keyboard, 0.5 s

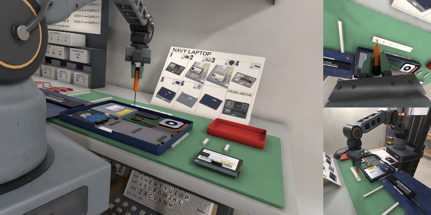R -83 116 849, 0 100 1, 100 0 1, 18. Base. Camera 257, 3 27 96, 99 -12 0

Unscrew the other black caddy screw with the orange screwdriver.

> r2 x8
